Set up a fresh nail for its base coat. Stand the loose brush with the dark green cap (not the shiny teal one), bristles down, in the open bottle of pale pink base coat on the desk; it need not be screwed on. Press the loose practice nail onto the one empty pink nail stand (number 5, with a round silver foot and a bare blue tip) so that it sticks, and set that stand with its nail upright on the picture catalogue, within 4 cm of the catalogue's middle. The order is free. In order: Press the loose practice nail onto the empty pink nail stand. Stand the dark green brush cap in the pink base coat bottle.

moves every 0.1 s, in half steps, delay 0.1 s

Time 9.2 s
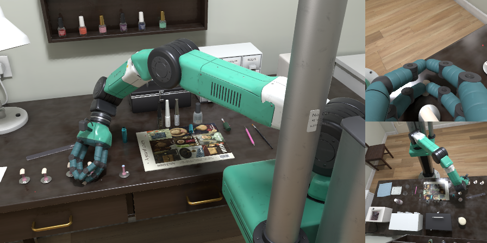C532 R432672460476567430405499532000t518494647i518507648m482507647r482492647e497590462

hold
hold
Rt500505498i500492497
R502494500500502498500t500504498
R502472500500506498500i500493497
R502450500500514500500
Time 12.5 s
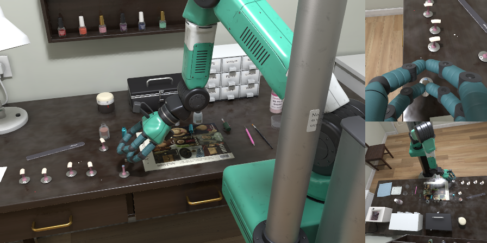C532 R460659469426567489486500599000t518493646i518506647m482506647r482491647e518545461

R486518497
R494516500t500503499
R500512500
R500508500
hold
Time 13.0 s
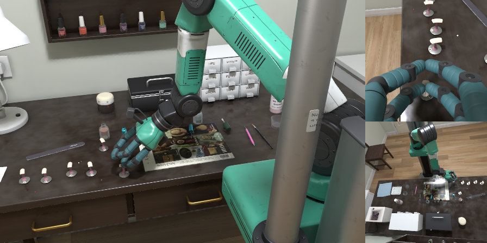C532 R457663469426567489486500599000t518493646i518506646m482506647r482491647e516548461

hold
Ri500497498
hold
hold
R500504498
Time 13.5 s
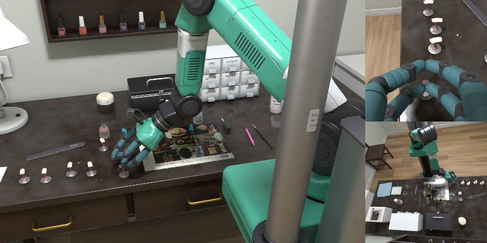C532 R457663469426567489486500599000t518493646i518506646m482506647r482491647e516548461

hold
hold
R500500500m500493497r500506498
R500492500
R502484500
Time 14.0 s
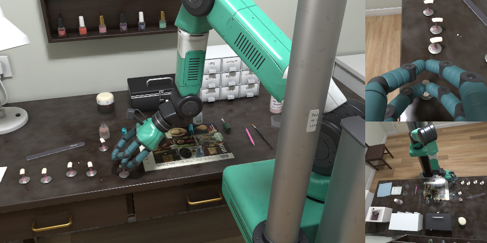C532 R458663469427567489486500599000t518493646i518506646m482506647r482491647e516548461

R510476501
R522476504
R528482504
R526490504
R516496501t500502499
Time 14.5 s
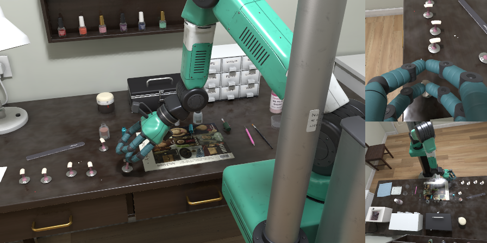C532 R462659469426567489486500599000t518493646i518506646m482506647r482491647e520544461

R506500502
hold
hold
hold
R517490515500506500500
R534482532500514500500
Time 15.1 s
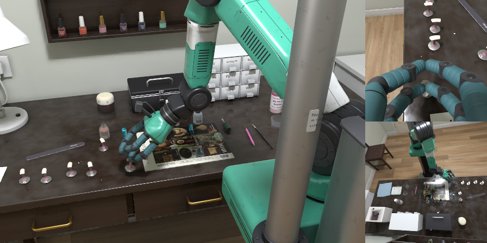C532 R463659469426567489486500599000t518493646i518506646m482506647r482491647e522543462

R549482548500526500500
R553492550500536500500
R554498552500542500500
R556498554500542500500
R558498556500542500500
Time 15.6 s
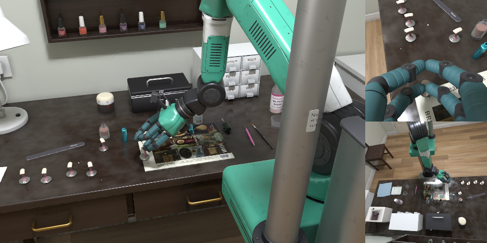C532 R474656480426567507509500600000t518493646i518506646m482506647r482491647e529540464

R556500556500542500500
R558502554500542498500
R556504554500540498500
R554506552500540500500
R550512552502540500500
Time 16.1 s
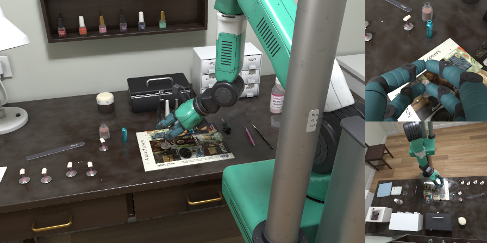C532 R490656496434567534546500589000t518493646i518506646m482506647r482491647e536539467

R545520545502534500500
R537526537500526498500
R526528524500514500500
R513526513500506500500
R506518506
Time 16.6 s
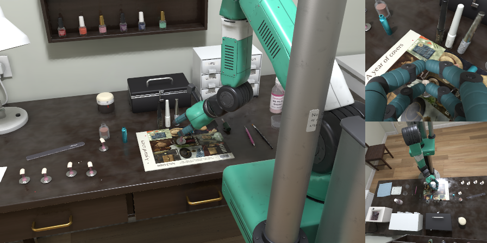C532 R500661506443567548565500576000t518493646i518506646m482506647r482491647e537545473

hold
hold
hold
Ri500497499m500494497
Rt500498500i500501500m500498498r500503498
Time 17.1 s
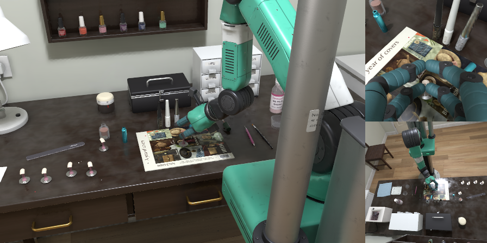C532 R500663506443567548565500576000t518493646i518506646m482506647r482491647e537545473

Rt500492500i500508501m500505499r500497499
Rt500488501i500512501m500508500r500494500
Rt500491501m500509500r500493500
Ri500506500
Rt500501500i500501500m500503500r500498500
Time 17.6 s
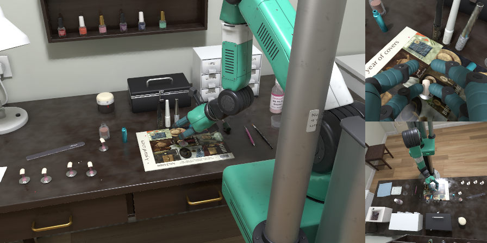C532 R500663506443567548565500576018t518482646i518517647m482513646r482486646e537545473

hold
Ri500499500
Ri500499500
Rt500501500
Rt500498500i500502500m500503500r500498500
R508488505500504500500t500495500i500505500m500505500r500495500
R521470512500508500500t500496500i500504500
R542466525500518500500
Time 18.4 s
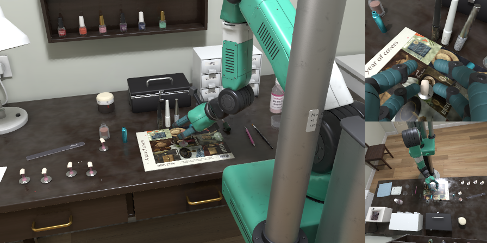C532 R502660507445567550567500574024t518480646i518520647m482519646r482481646e539543472

R564478537500530500500
R579498546500538500500
R583508548500540500500
R583514550500540498500
R581516548500540498500
